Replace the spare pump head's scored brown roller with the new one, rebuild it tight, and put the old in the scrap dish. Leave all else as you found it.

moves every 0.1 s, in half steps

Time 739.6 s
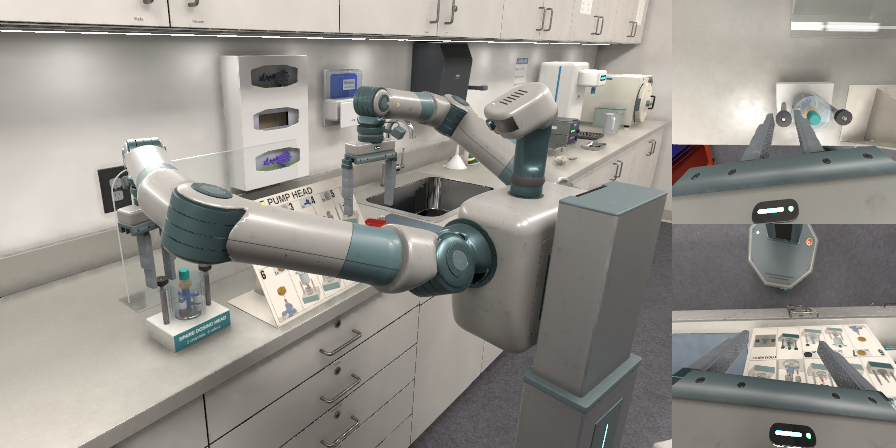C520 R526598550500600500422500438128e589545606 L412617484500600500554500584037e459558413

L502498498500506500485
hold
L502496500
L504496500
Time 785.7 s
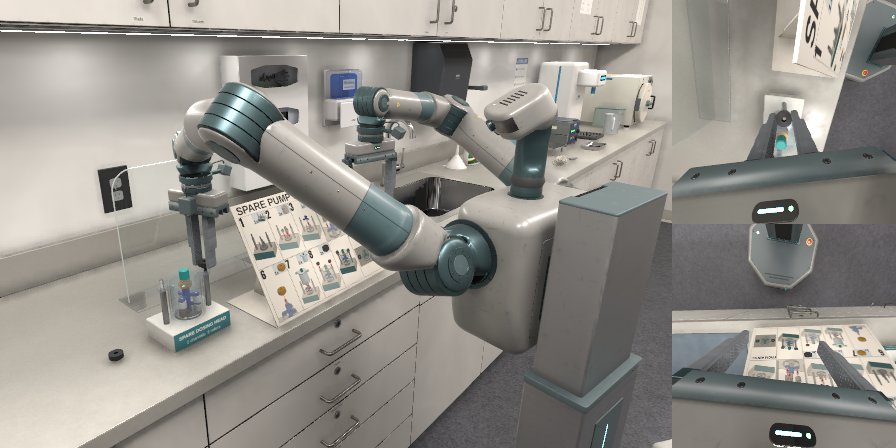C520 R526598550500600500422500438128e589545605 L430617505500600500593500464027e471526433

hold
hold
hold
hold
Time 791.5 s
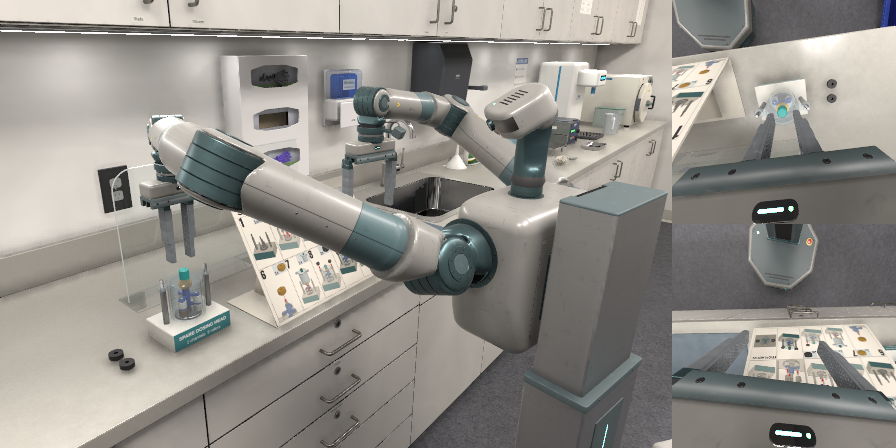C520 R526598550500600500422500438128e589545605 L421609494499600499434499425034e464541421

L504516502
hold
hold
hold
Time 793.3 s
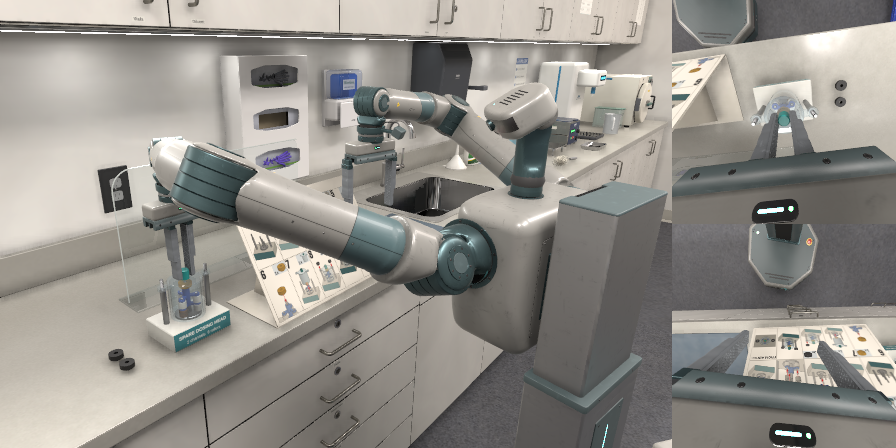C520 R526598550500600500422500438128e589545606 L421619495501600500435501424021e462545420

hold
hold
L502498498
hold
hold
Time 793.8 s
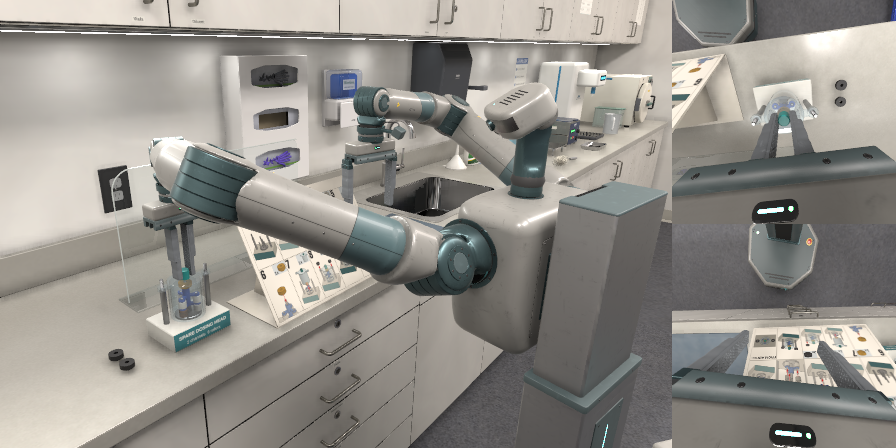C520 R526598550500600500422500438128e589545606 L421619495500600501435501424021e462545419

L502470498
L504440500
L504408500e512470514
L506394502
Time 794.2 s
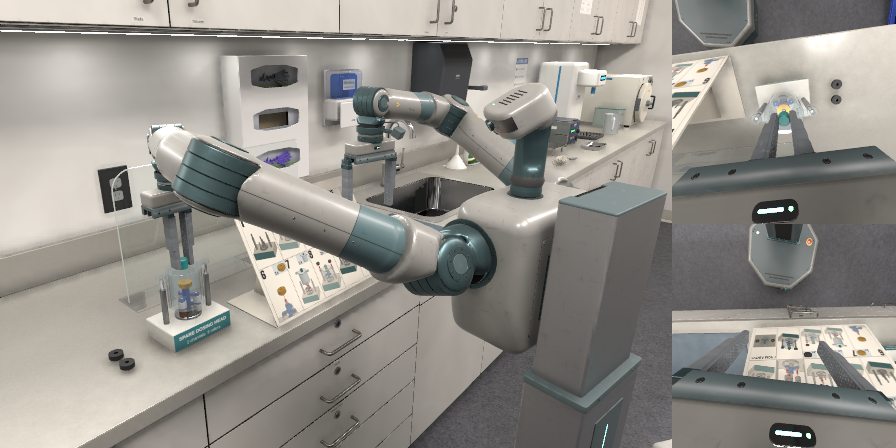C520 R526598550500600500422500438128e589545606 L421610494500600500435500424021e463543420

L504388500
L504388500
L502388500
L502390498
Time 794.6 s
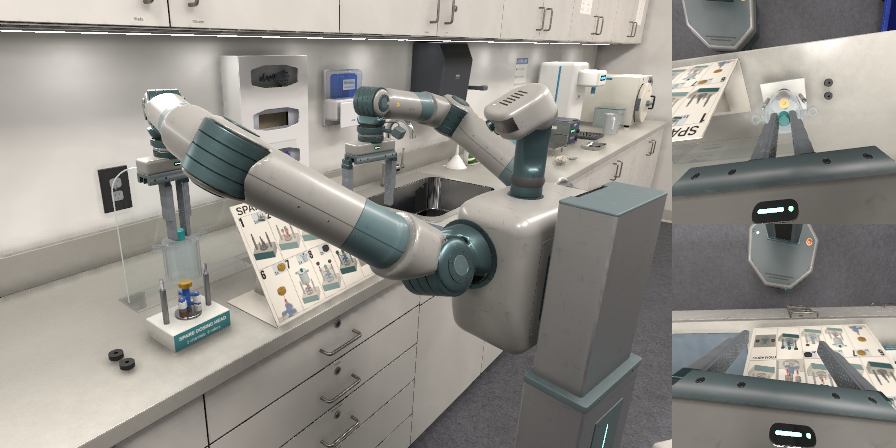C520 R526598550500600500422500438128e589545606 L421593494500600500435500424021e466537422

L496396486
L485410466
L464450435
L447490405
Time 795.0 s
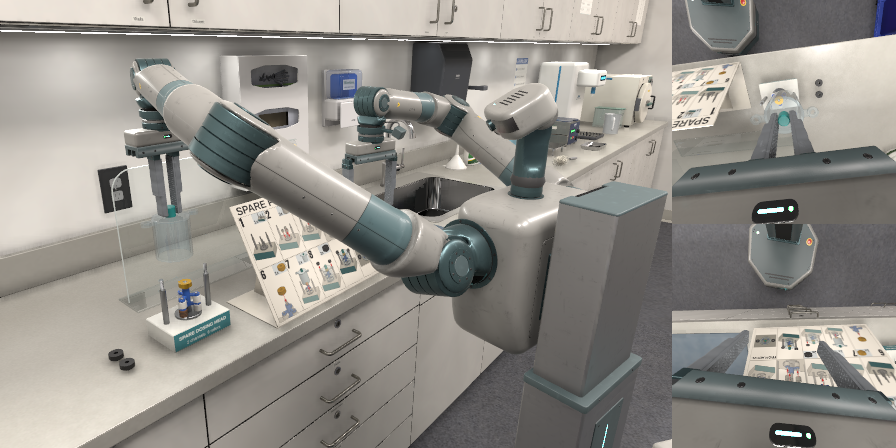C520 R527598550500600500422500438128e589545605 L418581489500600501435501424021e469532423

L433526382
L424546368
L422552364
L422554364498502500500
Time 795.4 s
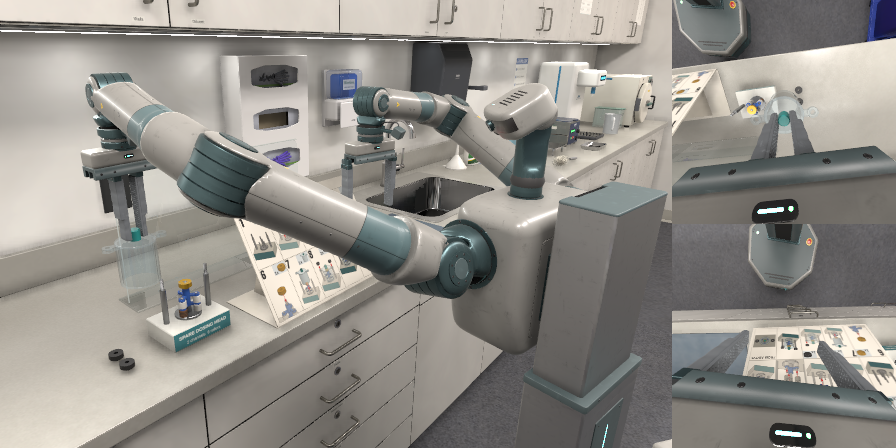C520 R526598550500600500422500438128e589545605 L406588469501600501435501424021e467541414

L422554364
L422556364
L422556362
L422556362
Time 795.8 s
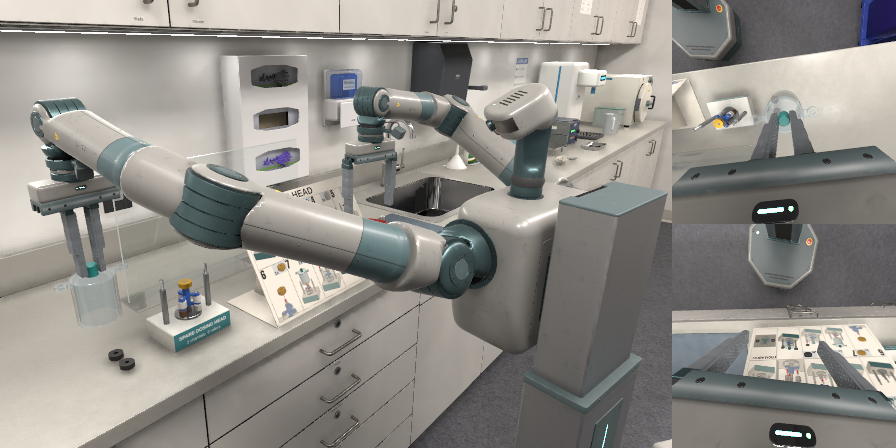C520 R526598550500600500422500438128e589546606 L393597448501600501434502425021e465550408

L420556362
L422558364
L431566378
L443578397
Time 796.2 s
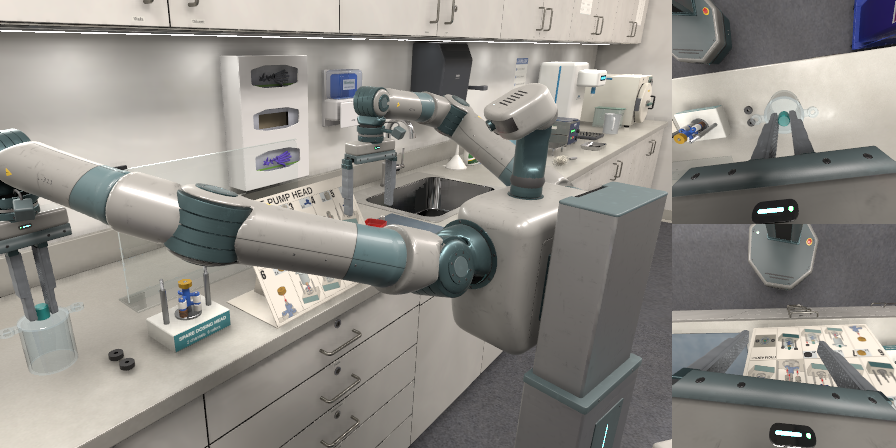C520 R526598550500600500422500438128e589546606 L381607428502600501434502425021e462557408

L462594429
L479602459
L491598480
L500582492
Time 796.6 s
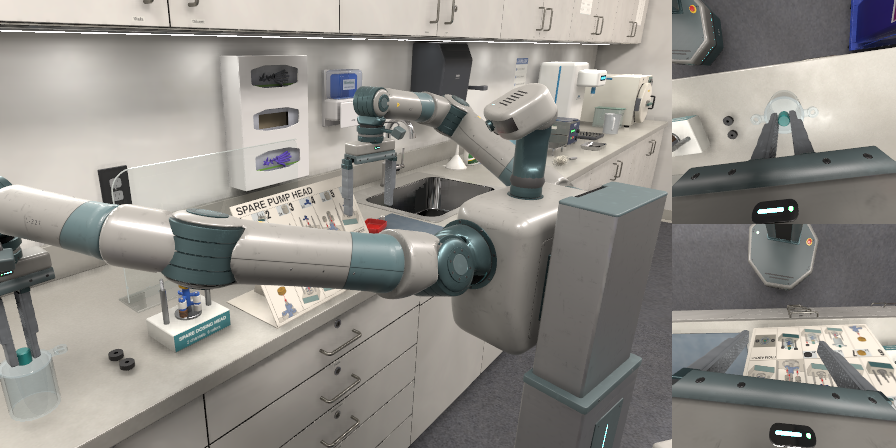C520 R526598550500600500422500438128e589546606 L376623421501600500434501425021e460565406

L504560496
L506542500
hold
hold
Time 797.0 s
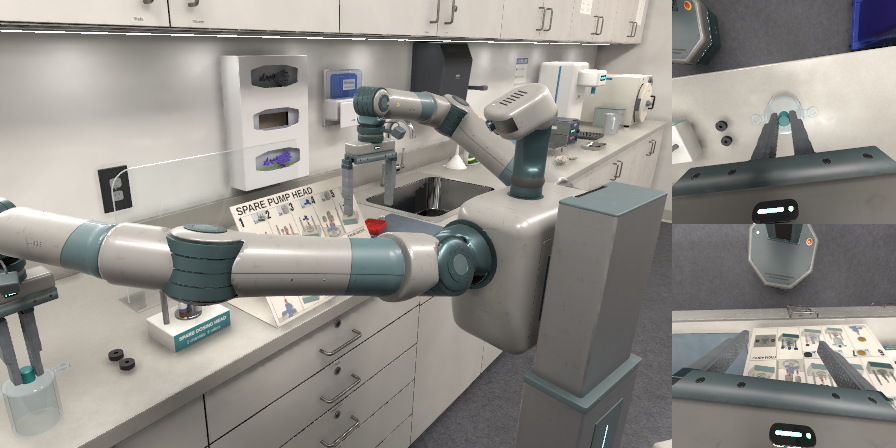C520 R526598550500600500422500438128e589546606 L376630421501600500434501425021e460569404

hold
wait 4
L508496500
hold
hold
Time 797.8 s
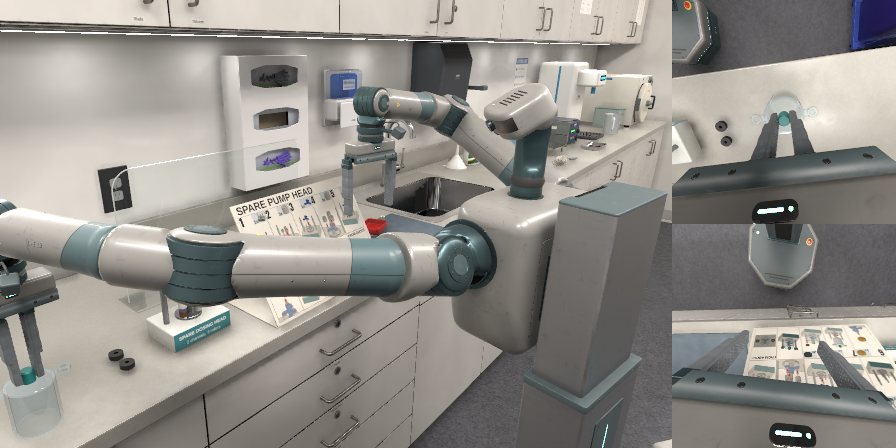C520 R526598550500600500422500438128e589546606 L376630421501600500434501425021e460570403

hold
hold
L506496500500500500515
hold
hold
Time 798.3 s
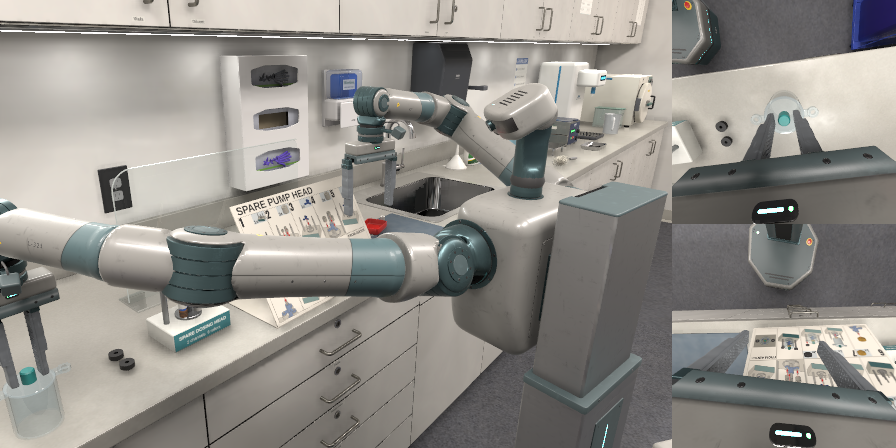C520 R526598550500600500422500438128e589546606 L377630421501600500434501425034e460570403

hold
L504482500
L504454500
L510428510500510502500
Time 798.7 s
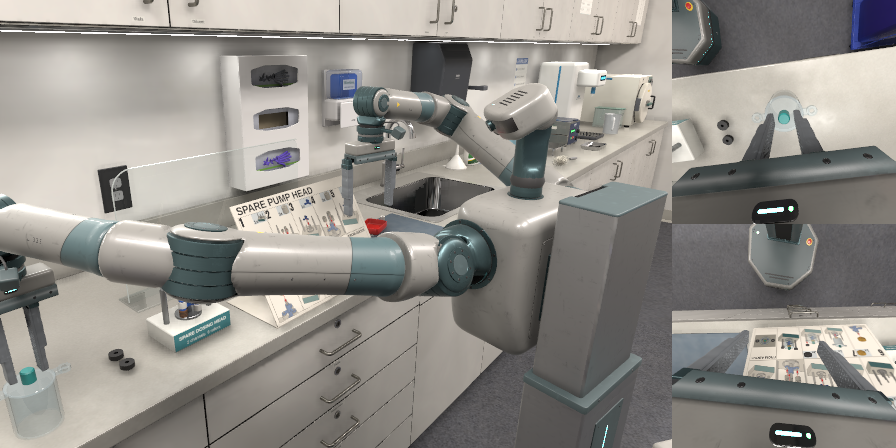C520 R526598550500600500422500438128e589546606 L377629421501600500434501425036e460569404

L521416523500526502500
L533426545500554500500
L546446563500584500500
L554466579500606498500
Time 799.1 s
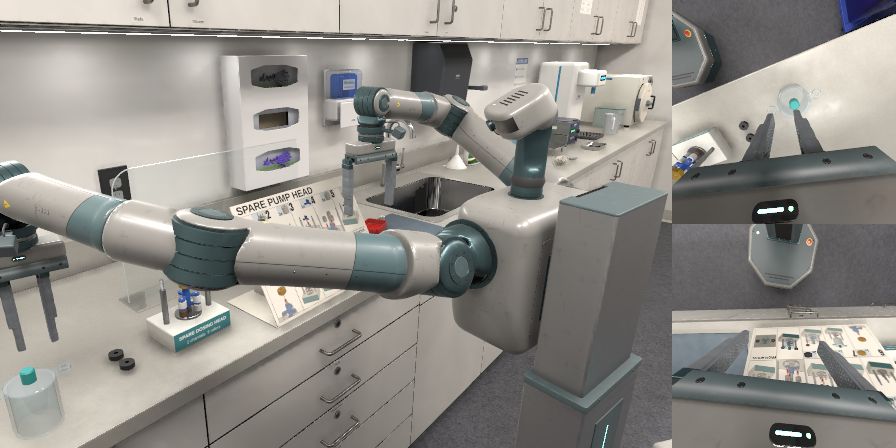C520 R526598550500600500422500438128e589546606 L381616428500600500415500448036e461564404

L560478590500620500500
L563484594500624500500
L565486598500626500500
L565486598500626498500
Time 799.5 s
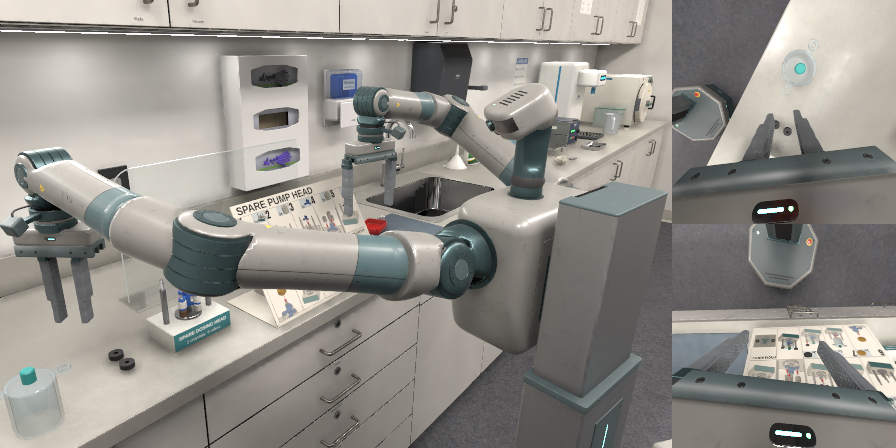C520 R526598550500600500422500438128e589546606 L390614443500600499401500512036e462564401

L567486600502626498500
L565486600502626498500
L565488600502626498500
L565488598502626498500
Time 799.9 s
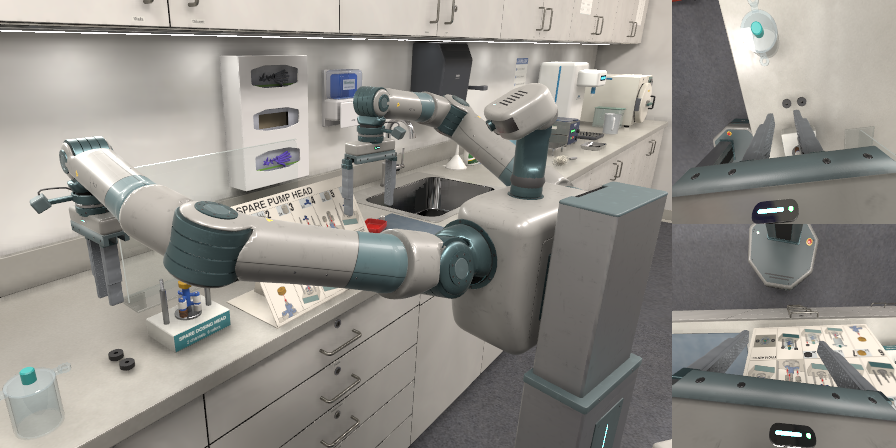C520 R526598550500600500422500438128e589546606 L399612458500600499431501572036e462562403

L565488598502626498500
L565488600502626498500
L565488600502626500500
L565486600502626500500
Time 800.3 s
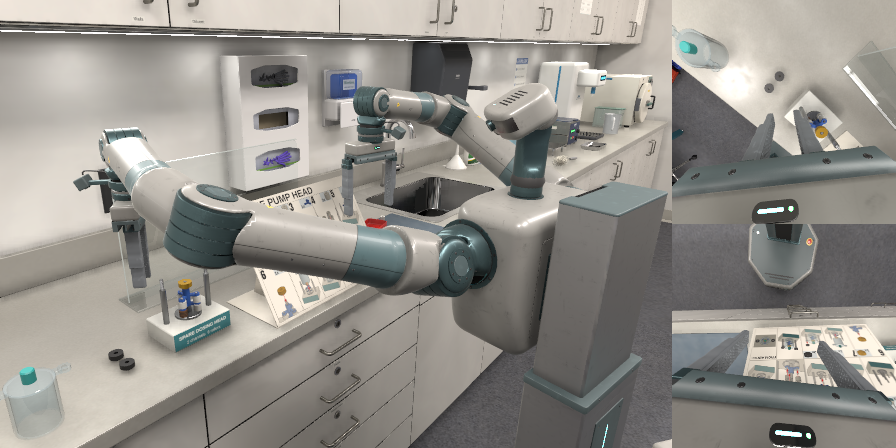C520 R526598550500600500422500438128e589546606 L409611474500600499492501600036e461557408

L565486600502626500500
L563488596502624498500
L558490592502618498500
L550500577502600498500
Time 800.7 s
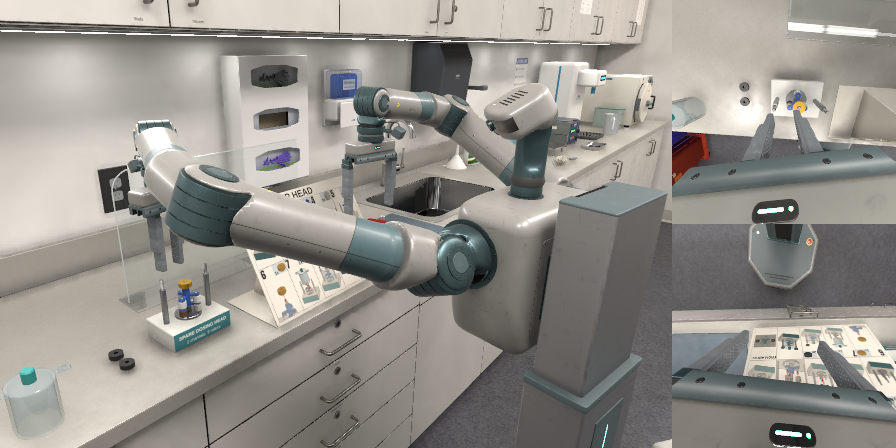C520 R526598550500600500422500438128e589545606 L418609489500600499556501583036e460552415

L537514555502572500500
L525522533502542500500
hold
hold
